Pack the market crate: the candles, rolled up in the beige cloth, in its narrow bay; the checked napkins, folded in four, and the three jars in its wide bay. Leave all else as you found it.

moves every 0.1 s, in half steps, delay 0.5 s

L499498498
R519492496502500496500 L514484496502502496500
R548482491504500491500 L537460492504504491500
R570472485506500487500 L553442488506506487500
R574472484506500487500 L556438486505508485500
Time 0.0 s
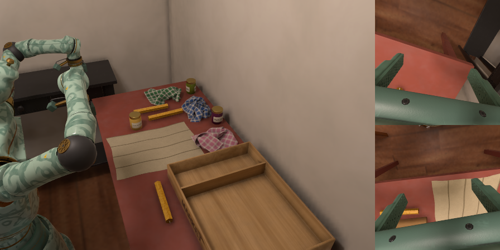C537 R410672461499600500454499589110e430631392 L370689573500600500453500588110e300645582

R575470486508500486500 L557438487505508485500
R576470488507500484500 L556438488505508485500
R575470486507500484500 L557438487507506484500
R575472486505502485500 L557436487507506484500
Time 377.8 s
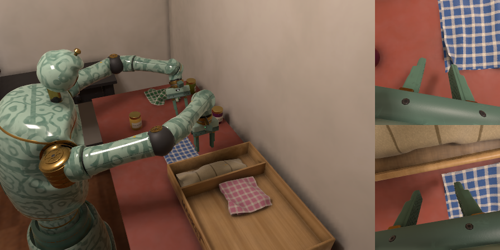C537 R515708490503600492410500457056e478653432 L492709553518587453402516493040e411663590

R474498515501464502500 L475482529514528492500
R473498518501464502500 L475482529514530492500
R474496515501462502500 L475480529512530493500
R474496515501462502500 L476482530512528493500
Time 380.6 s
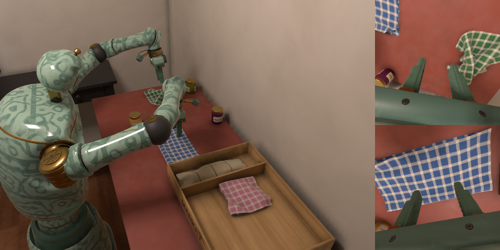C537 R487705509500600500536500407056e475648437 L466687588514598487466517592040e390656602

R498542508
R499526503
R499516498
R499514498
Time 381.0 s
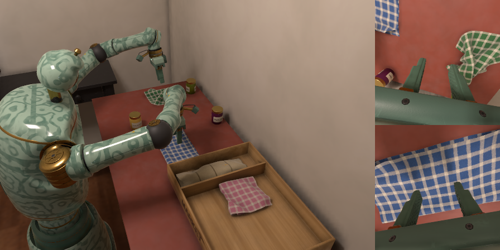C537 R486719512500600500536500407056e476656441 L466687588514598487466517592040e390656602

R499510498
hold
hold
R499508498497500499497
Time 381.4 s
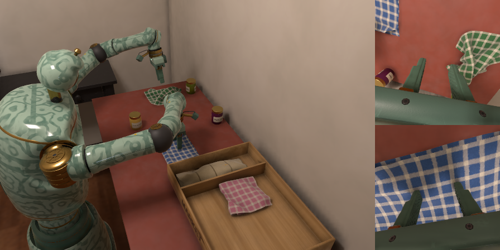C537 R486726513500600500536500407056e476660442 L466687588514598487466517592040e390656602

hold
R499508498497500499497
hold
R499508498498500501497
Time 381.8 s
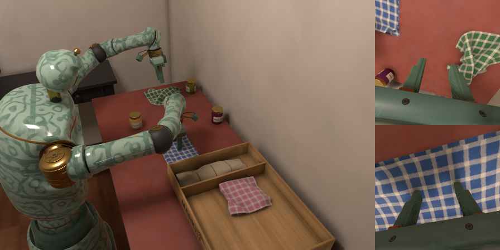C537 R486726513500600501536501407056e476661442 L466687588514598487466517592040e390656602

hold
R501508497497500499497
hold
R501508497499500498497
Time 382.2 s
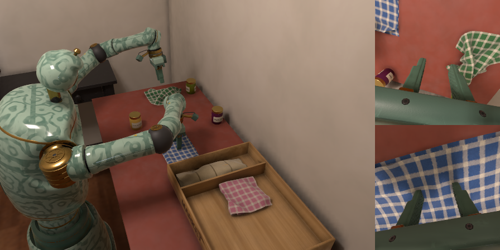C537 R486726513500600501536501407050e476661442 L466687588514598487466517592040e390656602

hold
R500508496497500499497
hold
R501508497497500499497
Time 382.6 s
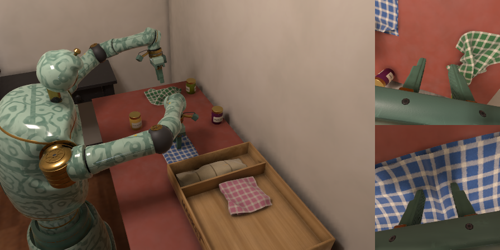C537 R486726513500600501536501407044e476661442 L466687588514598487466517592040e390656602

hold
R501508497497500499497
hold
R500508496500500500497
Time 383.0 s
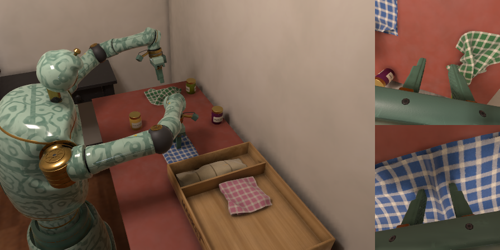C537 R486726513500600501536501407039e476661442 L466687588514598487466517592040e390656602

hold
R500508496497500499497
hold
R499508498497500499497
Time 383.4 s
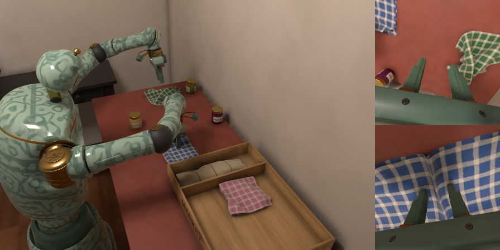C537 R486726513500600500536500407034e476661442 L466687588514598487466517592040e390656602

hold
R501508497500500500497
hold
R501508497497500499497
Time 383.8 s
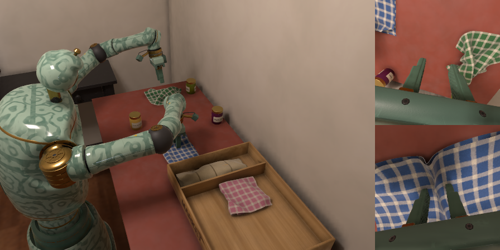C537 R486726513500600500536500407028e476661442 L466687588514598487466517592040e390656602

R499508498497500499500
R499508498498500501497
R501508497500500500500
R501508497499500498497
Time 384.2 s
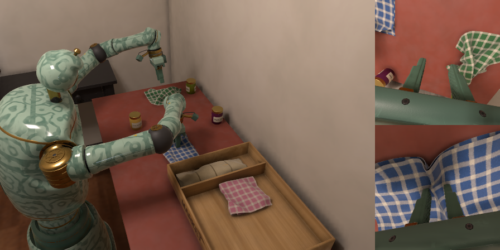C537 R486726513500600501536501407023e476661442 L466687588514598487466517592040e390656602

hold
R499508498498500501497
hold
R500508496498500501497
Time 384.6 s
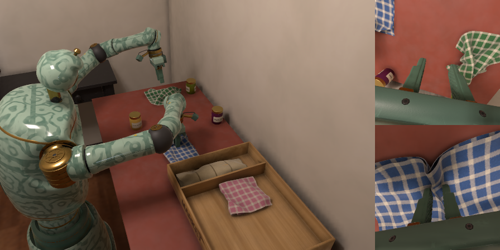C537 R486726513500600501536501407018e476661442 L466687588514598487466517592040e390656602

hold
R501508497499500498497
hold
R501508497500500500497
